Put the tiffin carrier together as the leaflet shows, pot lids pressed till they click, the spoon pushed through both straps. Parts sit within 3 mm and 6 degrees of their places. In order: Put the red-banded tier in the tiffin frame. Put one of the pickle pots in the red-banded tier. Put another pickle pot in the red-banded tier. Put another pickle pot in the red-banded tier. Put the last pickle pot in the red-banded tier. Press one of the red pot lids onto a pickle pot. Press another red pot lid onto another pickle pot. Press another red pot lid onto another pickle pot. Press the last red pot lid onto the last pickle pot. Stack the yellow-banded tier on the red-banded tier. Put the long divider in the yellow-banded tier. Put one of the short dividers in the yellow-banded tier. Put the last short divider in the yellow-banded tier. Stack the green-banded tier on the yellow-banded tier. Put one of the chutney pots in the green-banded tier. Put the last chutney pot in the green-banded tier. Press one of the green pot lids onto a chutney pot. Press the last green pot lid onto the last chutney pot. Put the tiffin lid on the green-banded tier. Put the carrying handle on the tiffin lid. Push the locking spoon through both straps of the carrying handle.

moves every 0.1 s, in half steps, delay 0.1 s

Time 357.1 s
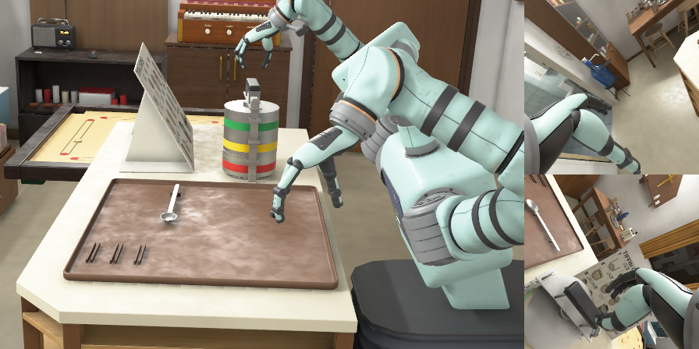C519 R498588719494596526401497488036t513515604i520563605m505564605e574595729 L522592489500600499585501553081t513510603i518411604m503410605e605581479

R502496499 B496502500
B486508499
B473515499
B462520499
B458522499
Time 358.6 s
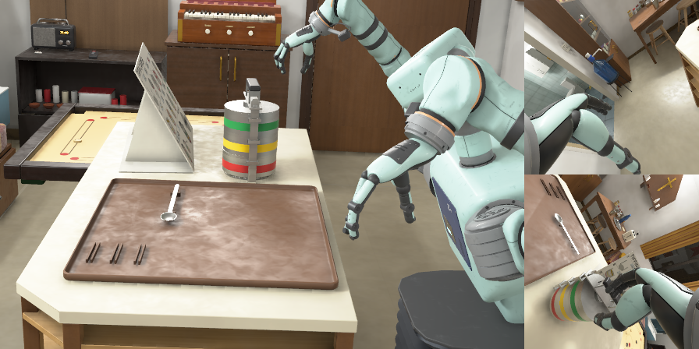C519 R522587708494596526401497488036t513515604i520563605m505564605e599595717 L545592478499600499585501553081t513510603i518411604m503410605e628581467

hold
hold
R486510483498500501500
R467524467496502501500t500504500i500497500m500498500
R452538453496502501500t500506500i500495500m500495500
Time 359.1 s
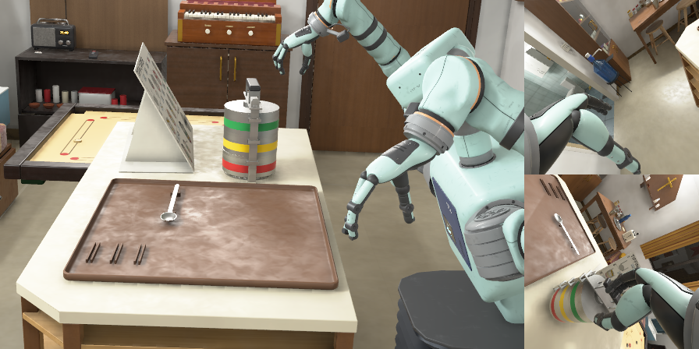C519 R521589706494597525401497489036t513515604i520563605m505564605e598594717 L545592478500600499585501553081t513510603i518411604m503410605e628581467

R441548444494502502500i500495500
R437552442491502501500t500505500i500495500m500495500
R436554440491500501500t500501500i500498500m500498500
R437554439492500503500t500505499i500497499m500498499
R437554439492502503500t500501500i500498500m500498500
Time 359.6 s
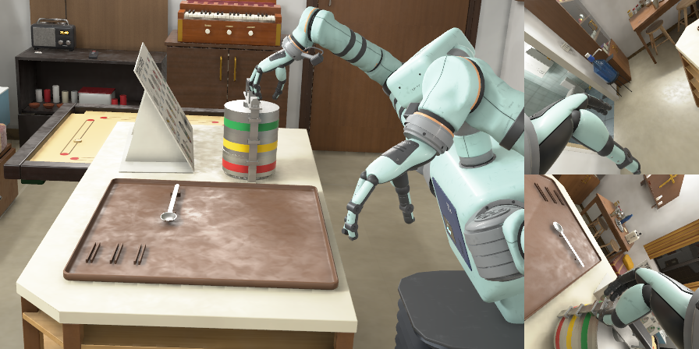C519 R505602690495598520400497491024t513521604i520557605m505558605e589593716 L545592478500600499585501553081t513510603i518411604m503410605e628581467

R436554440492502503500t500505499i500497500m500498500
R436554440492502503500t501512497i499494499m500494499
R436554440492502503500t500499500i499500500m500499500
R436554440492502503500i500502500e432502477
R436554440492502503500t499493502
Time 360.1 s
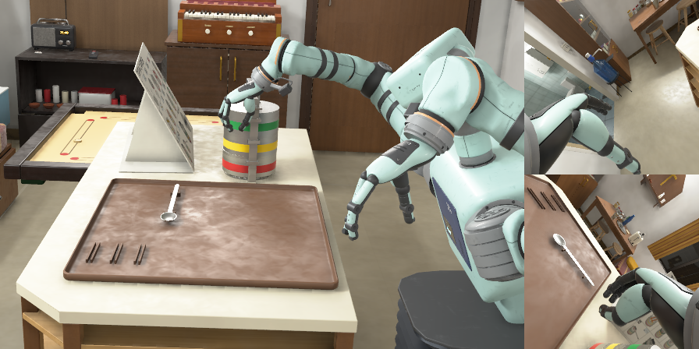C519 R488618673494599513400495493011t513530603i519552605m505553604e573593711 L545592478500600499585501553081t513510603i518411604m503410605e628581467

R437552439492502503500
R436554440492502503500
R436554440492502503500
R436552440492502503500
R438550444493502505500
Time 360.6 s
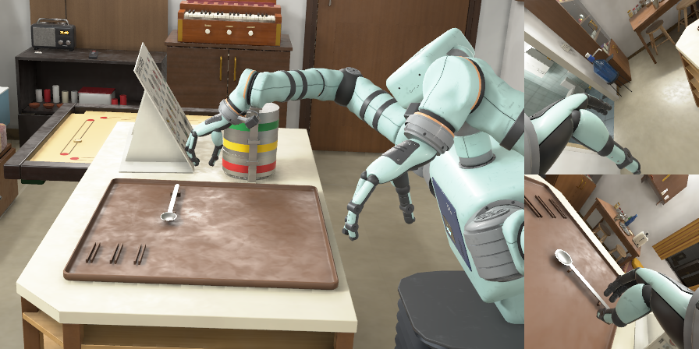C519 R471634655495600506400495496020t513523605i520556605m505555605e554596701 L545592478500600499585501553081t513510603i518411604m503410605e628581467

R445544451493500505500
R457536460495500503500
R471524474497502502500
R484512484
R491504491
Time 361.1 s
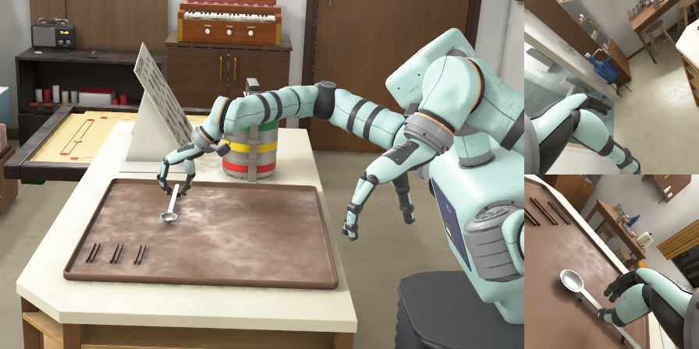C519 R458646641494600501400494497020t513523605i520556605m505555605e542602690 L545592478500600500585501553081t513510603i518411604m503410605e628581467

R497502495498500501500
R498500497
R498500497
hold
hold
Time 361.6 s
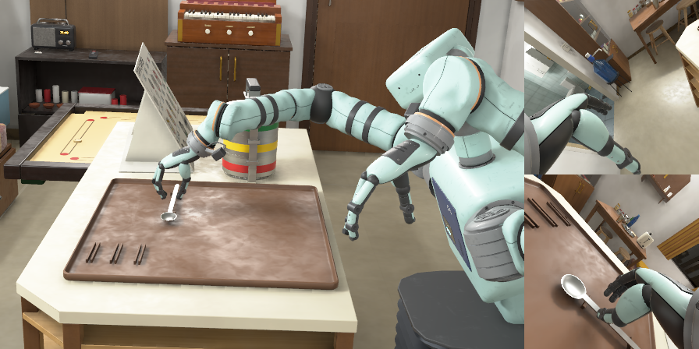C519 R456647639493600500400493497020t513523605i520556605m505555605e540603689 L545592478500600500585501553081t513510603i518411604m503410605e628581467

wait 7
R504498502
hold
hold
R501496502
hold
R503500500
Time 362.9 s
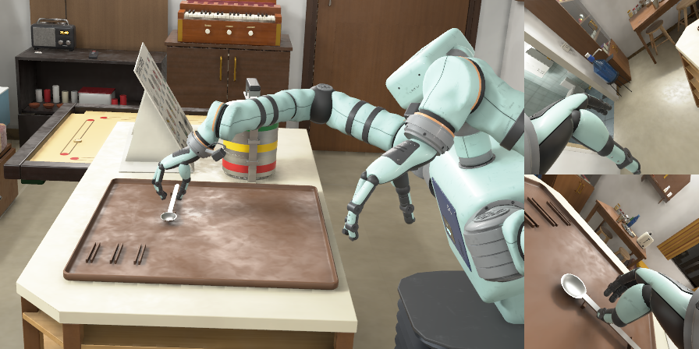C519 R456647640493600500400493498020t513523605i520556605m505555605e540603689 L545592478500600500585501553081t513510603i518411604m503410605e628581467

R502514499498500501500
R502528499
R503528500
R501520502
hold
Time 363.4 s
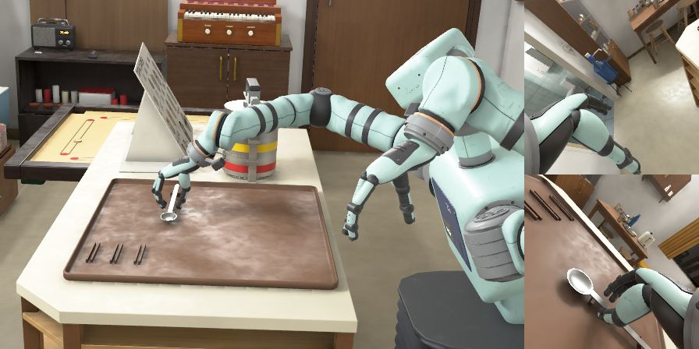C519 R456653639493600499400493497020t513523605i520556605m505555605e540606689 L545592478500600500585501553081t513510603i518411604m503410605e628581467

hold
R503496500t500504500i500498500m500498500
Rt500506500i500496500m500496500
Rt500506500i500496500
Rt500505500i500496500m500496500
Rt500505500i500496500m500496500
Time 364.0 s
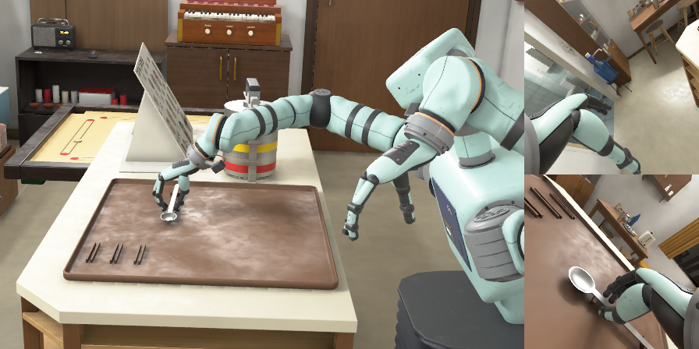C519 R456654639493600499400493498013t513527605i520553605m505552605e540606689 L545592478500600500585501553081t513510603i518411604m503410605e628581467

Rt500505500i500496500m500496500
Rt500500499i500495500m500498500
Rt500503499i500499500m500499500
Rt501508498i499498499m500498499
Rt501511496i499498498m500497498
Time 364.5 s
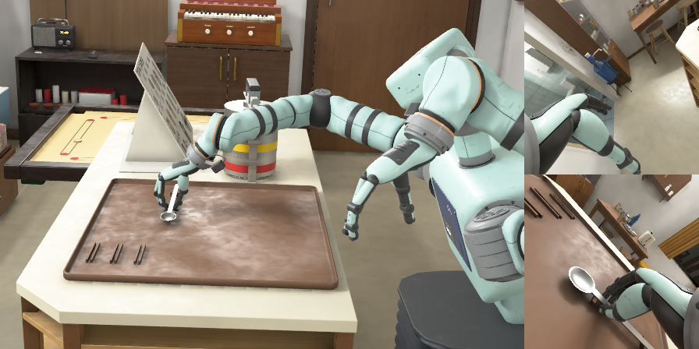C519 R456654639493600499400493498008t513529605i520549606m505550605e540606689 L545592478500600500585501553081t513510603i518411604m503410605e628581467

Rt501510497
Ri499496499m500495498
Ri499495499
hold
hold
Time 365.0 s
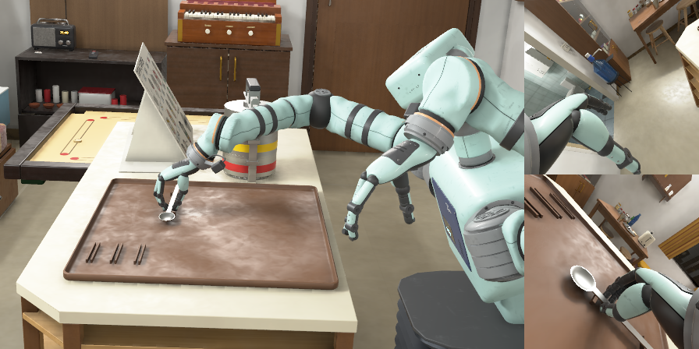C519 R456654639493600499400493498006t513531604i520550605m506550605e540606689 L545592478500600500585501553081t513510603i518411604m503410605e628581467

R505476504
R510456507500504500500
R519464513500516500500
R527482520502528499500
R532492528502534499500e512480506
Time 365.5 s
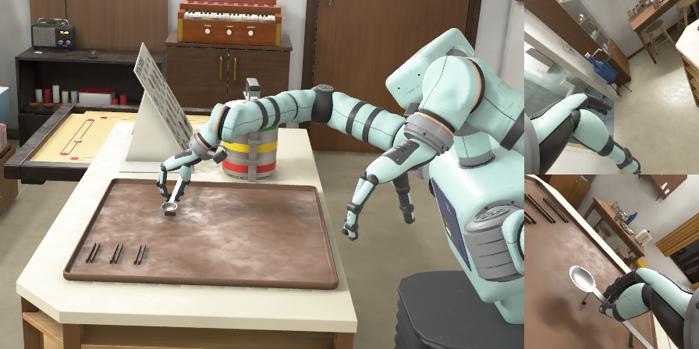C519 R458648641493600500400493503006t513531604i520550605m506549605e541603690 L545592478500600500585501553081t513510603i518411604m503410605e628581467

R535498532502536499500
R535498532502536499500
R536498531502536496500
R535498529502536496500
R535498529503536498500
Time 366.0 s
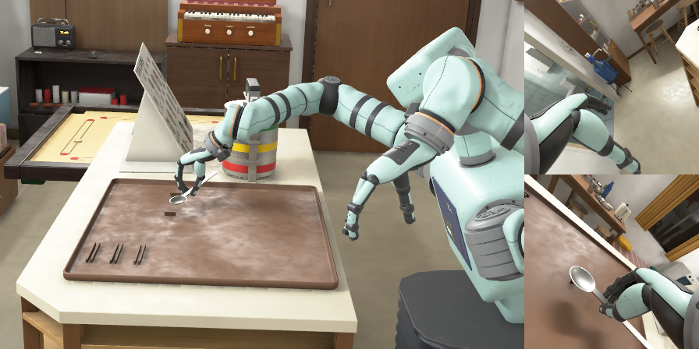C519 R467648650494600503407494536006t513531604i520550605m506549605e545599693 L545592478500600500585501553081t513510603i518411604m503410605e628581467

R536498531502534499500
R536498531500534497500
R535498532502536496500
R535498532502536496500
R536498531500536497500
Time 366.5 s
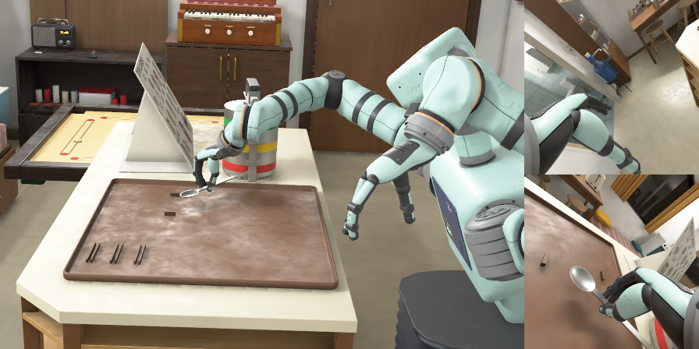C519 R475648659497600506424494564006t513531604i520550605m506549605e548596695 L545592478500600500585501553081t513510603i518411604m503410605e628581467

R536498531502536499500
R535498532503536498500
R535498532502536496500
R536498531502536496500
R535498529500536497500
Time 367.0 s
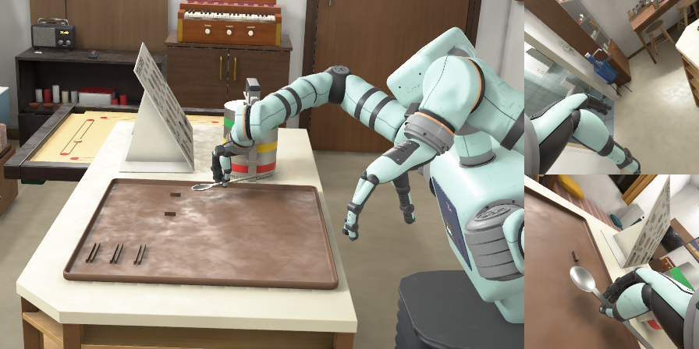C519 R484648668501600507449494586006t513531604i520550605m506549605e550593696 L545592478500600500585501553081t513510603i518411604m503410605e628581467

R536498531500536497500
R535498532502536496500
R534498530502534496500
R531498527502530499500e504478492
R524498520502524499500e502470486
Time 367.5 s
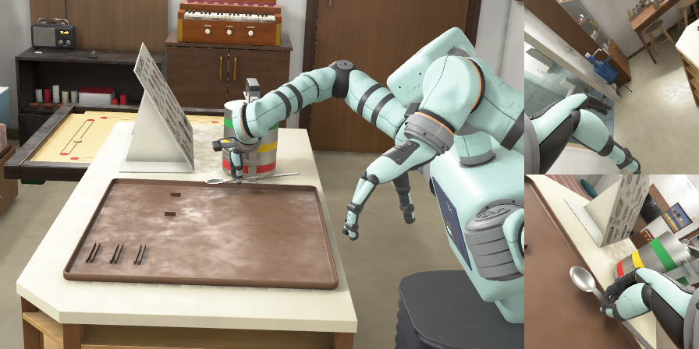C519 R493649677506600507480494598006t513531604i520550605m506549605e552589696 L545592478500600500585501553081t513510603i518411604m503410605e628581467

R518496514500518497500e499468481
R511496509500510497500e497478485
R506496505502506499500
R504496502
R504498502500502500500
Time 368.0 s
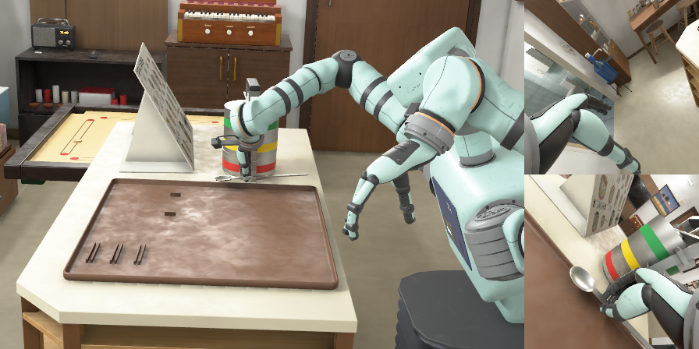C519 R496649681508599507495493600006t513531604i520550605m506549605e554583694 L545592478500600500585501553081t513510603i518411604m503410605e628581467

R504498502
R504496502500502500500e498494494
hold
hold
hold
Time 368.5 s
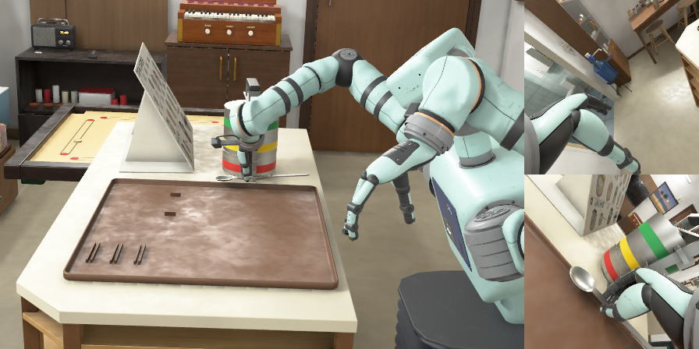C519 R497649682508599507497493600006t513531604i520550605m506549605e554582693 L545592478500600500585501553081t513510603i518411604m503410605e628581467

hold
B497502500
B488509500
B477518500
Rt500508498i500496499m499495498 B466526500
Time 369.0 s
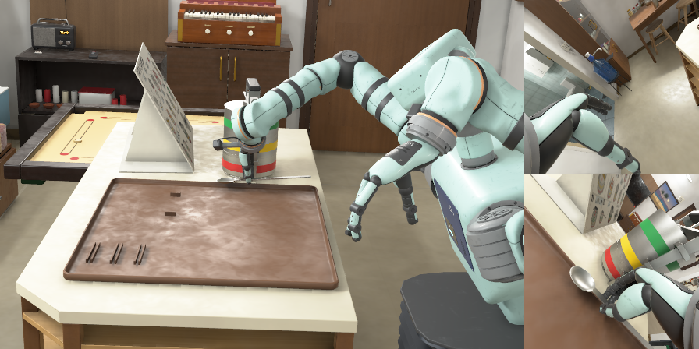C519 R499650680509599507497494600006t513531604i520550605m506549605e556582692 L547592476500600499585500553081t513510603i518411604m503410605e631581466

B459531500
B455533500
B456533501
B461530501
B470523500
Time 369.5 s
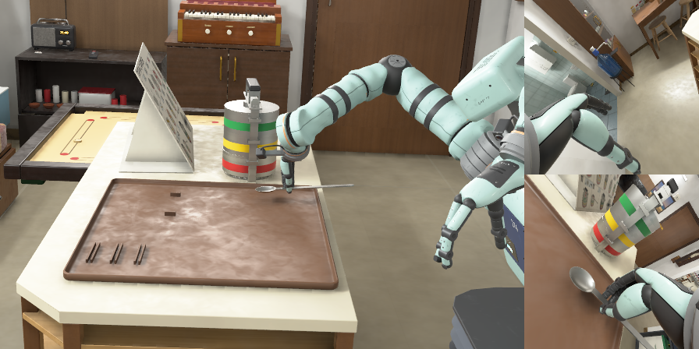C519 R524648662508599507497493600006t513531605i520549605m505549605e578582676 L572592458499600500585501553081t513510603i518411604m503410605e653581450

B481515500
B492506500
hold
hold
hold
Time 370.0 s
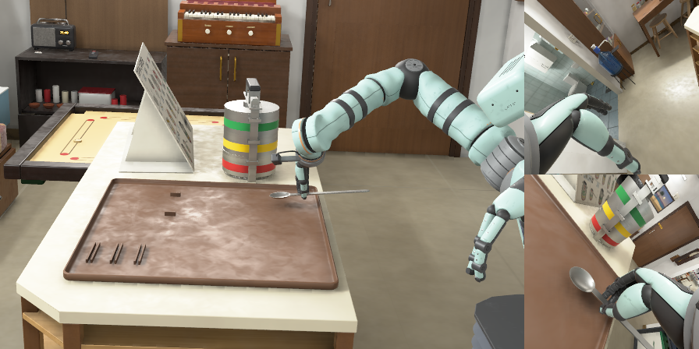C519 R530649658508599507497493600006t513531605i520549605m505549605e587582669 L578592454500600499585500553081t513510603i518411604m503410605e661581443

hold
hold
hold
hold
hold
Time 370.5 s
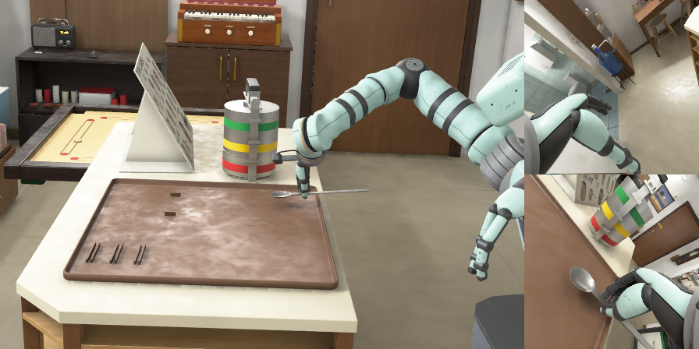C519 R531649657508599507497493600006t513531605i520549605m505549605e587582669 L579592454500600500585501553081t513510603i518411604m503410605e662581443

hold
hold
hold
hold
hold
R502512503497498502500
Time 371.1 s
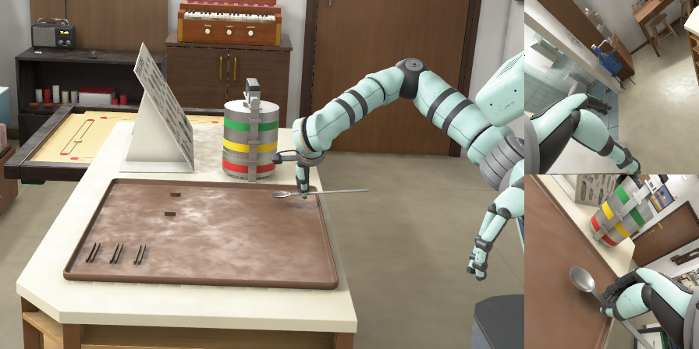C519 R531649658508599507497493600006t513531605i520549605m505549605e587582669 L579592454500600500585501553081t513510603i518411604m503410605e662581443

R502524503495496503500
R502524503495498503500
R501516502
R503506500
Rt500507498i499497499m500497499
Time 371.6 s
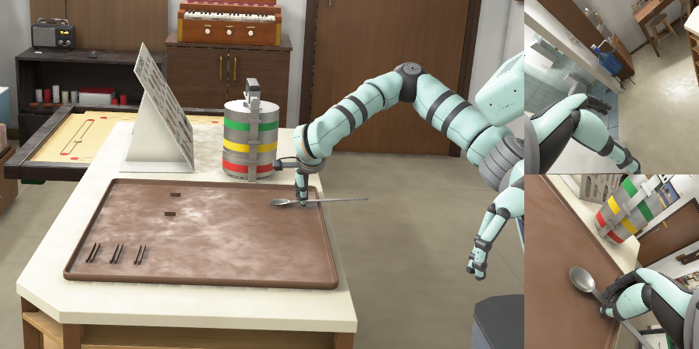C519 R530654658506600504495496600006t513531605i520549605m505549605e587585671 L578592454500600500585501553081t513510603i518411604m503410605e662581443

Rt500502500i500499500m500499500
Rt500499500i500501500m500501500
Rt500499500i500501500m500501500
Rt500498500i500502500m500502500
Rt500498500i500503500m500503500
Rt500493500i500506500m500506500
Ri500504500m500505500
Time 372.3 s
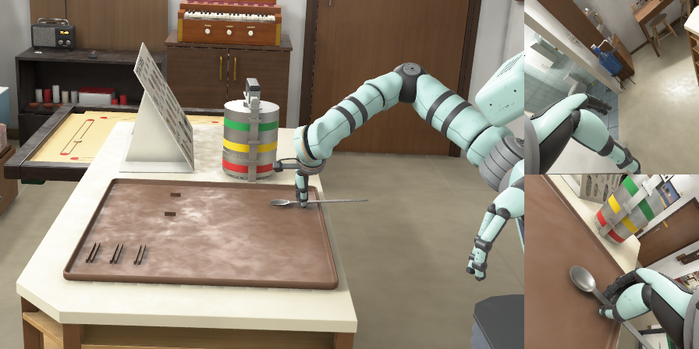C519 R530654658506600504495496600012t512528605i520552606m505552605e588585671 L578592454500600500585501553081t513510603i518411604m503410605e662581443

Rt500496499m500503500
hold
hold
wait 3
R502494499
R502478499500498500500
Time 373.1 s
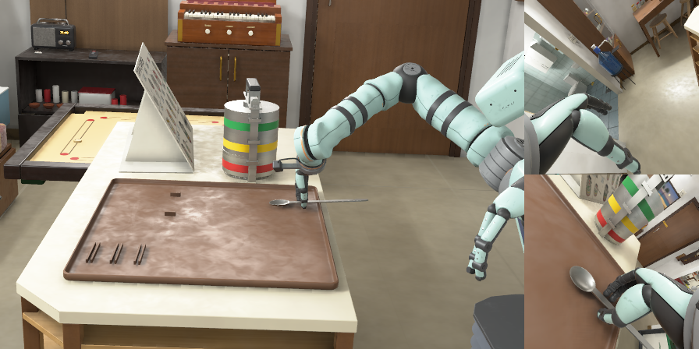C519 R530654658506600504495496600020t512523604i520556606m505556605e588585671 L578592454500600500585501553081t513510603i518411604m503410605e662581443

R501462502500494500500
R503468500500484500500
R503482500500474500500
R503488500500468500500
R503490500500466500500
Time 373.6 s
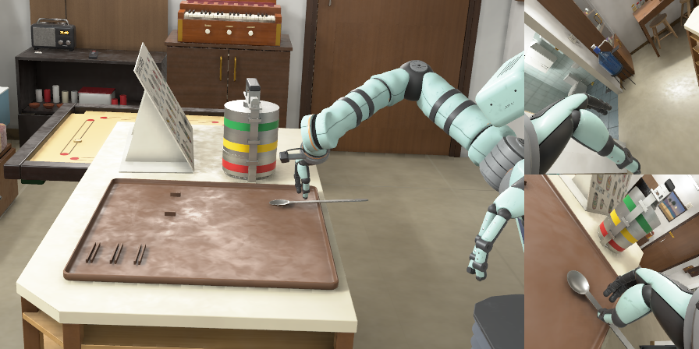C519 R530648658506600505480496598020t512523604i520556606m505556605e591584674 L579592454500600500585501553081t513510603i518411604m503410605e662581443

R503490500500470500500
R503490500500474500500
R502492499500478500500
R502494499500484500500
R503496500500492500500
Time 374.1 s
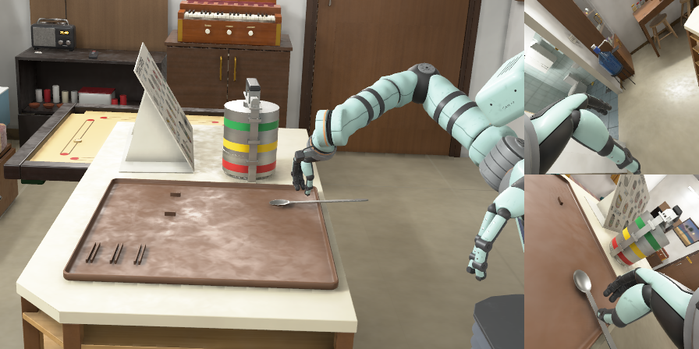C519 R530646658504600507456496590020t512523604i520556606m505556605e596586679 L579592454500600500585501553081t513510603i518411604m503410605e662581443

R501496502500496500500
hold
hold
R503476500
R503450500
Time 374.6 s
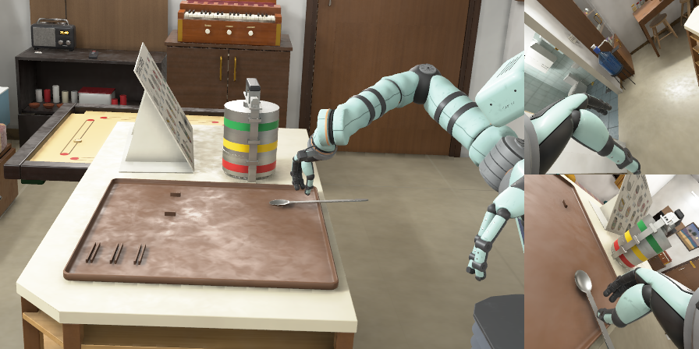C519 R530646658504600507453496588020t512523604i520556606m505556605e597587680 L578592454500600500585501553081t513510603i518411604m503410605e662581443

R503430500
R504416499
R502406499
R502402499
R502402499
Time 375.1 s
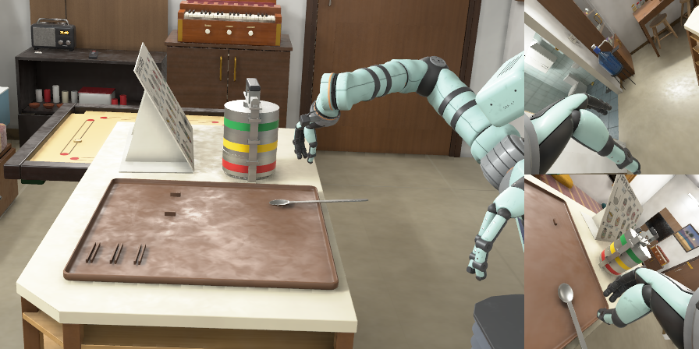C519 R530625658504600506453496588020t512523604i520556606m505556605e601582679 L579592454500600499585501553081t513510603i518411604m503410605e662581443

R503406500
R503416500
R503428500
R503448500
R503464500
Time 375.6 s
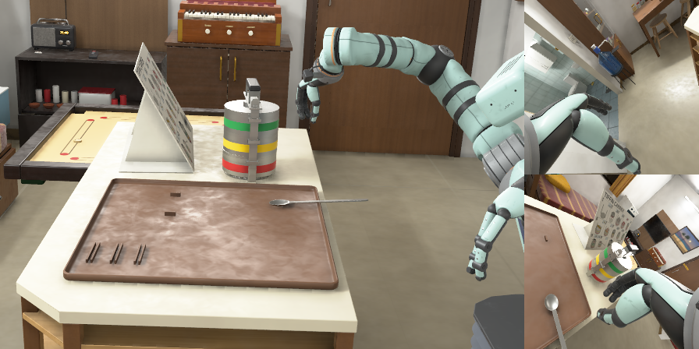C519 R531602658504600506453496588020t512523604i520556606m505556605e602575675 L578592454500600499585501553081t513510603i518411604m503410605e662581443

R503478500
R503488500
hold
hold
hold
B500498500
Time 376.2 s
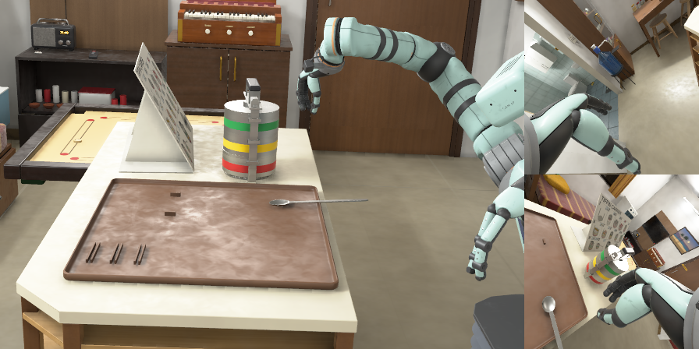C519 R531599658504600507453496588020t512523604i520556606m505556605e602573674 L578592454500600500585501553081t513510603i518411604m503410605e662581443

B501492500
B503484500
B504475500
B505466500
B506458500
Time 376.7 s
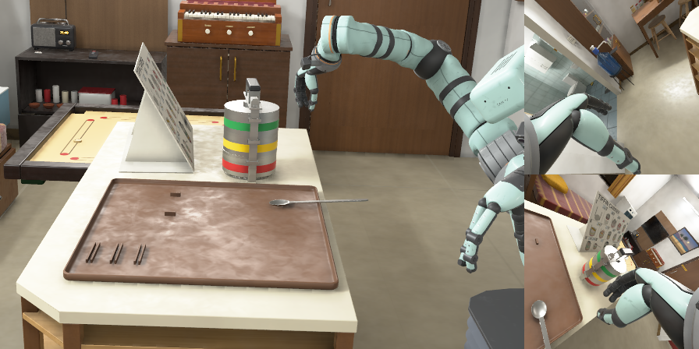C519 R529599666504600507453496588020t512523604i520556606m505556605e601573681 L577592462500600500585500553081t513510603i518411604m503410605e660581450

B508452500
B509446500
B509441500
L502496503 B509437500
B510434500
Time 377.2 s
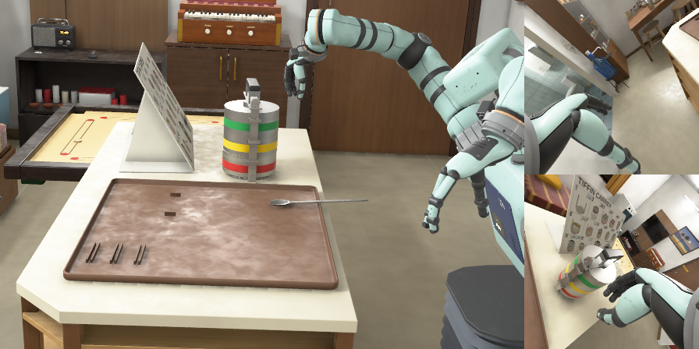C519 R523599695504600507453496588020t512523604i520556606m505556605e595573708 L571592491500600500585500553081t513510603i518411604m503410605e655581477

B511432500
R501498502 B511432500
B510432500
B510434500
B510437500
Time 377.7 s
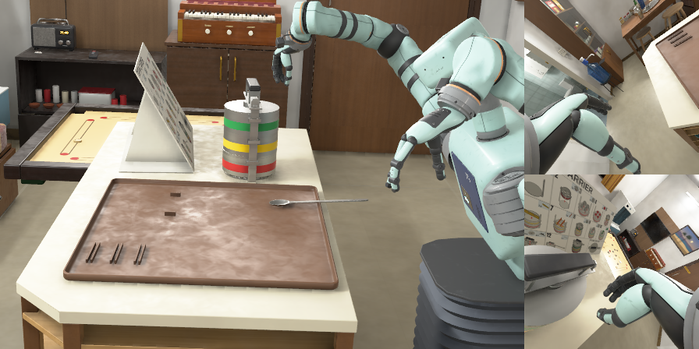C519 R516599733504600507453496588020t512523604i520556606m505556605e588573745 L564592528500600500585500553081t513510603i518411604m503410605e649581514

B509441500
B508447500
B508453500
B507459500
B505467500
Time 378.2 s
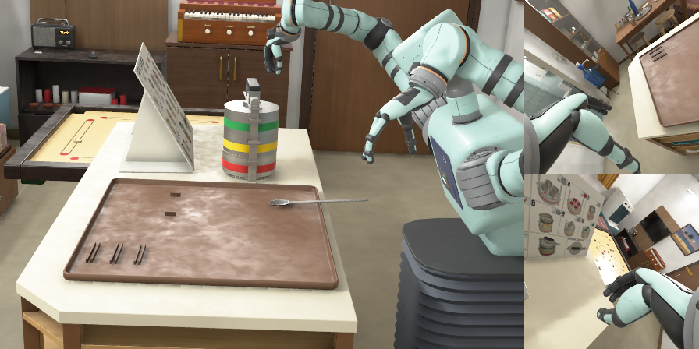C519 R511599763504600506453496588020t512523604i520556606m505556605e583573776 L559592558500600499585501553081t513510603i518411604m503410605e643581545

B503475500
B502484500
B501493500
hold
hold
